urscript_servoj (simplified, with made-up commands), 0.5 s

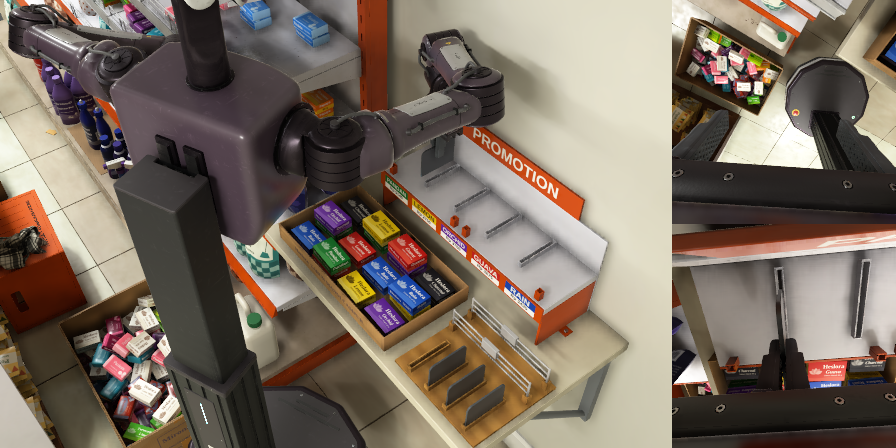R joints 87 30 -104 72 -75 2 157, 563 -189 1048, 0 0 -100, -41 -91 0, 3. L joints 103 86 -127 141 -74 -18 142, 260 291 1058, 0 0 -100, 0 -100 0, 110. Torso joints 924. Base. Camera -718 -750 2240, 58 39 -72, 52 -86 -5
right: servoj([1.5214, 0.5224, -1.8109, 1.2546, -1.3031, 0.0417, 2.7361])
right: rq_move(248)
left: servoj([1.8054, 1.4977, -2.2211, 2.4553, -1.2837, -0.3081, 2.4779])
left: rq_move(0)
set_torso([0.924])
set_base([0.000, 0.000, 0.0000])

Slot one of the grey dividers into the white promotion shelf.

right: servoj([1.4725, 0.4695, -1.8322, 1.1138, -1.2532, 0.0525, 2.6570])
right: rq_move(254)
left: servoj([1.8055, 1.4994, -2.2212, 2.4570, -1.2842, -0.3093, 2.4779])
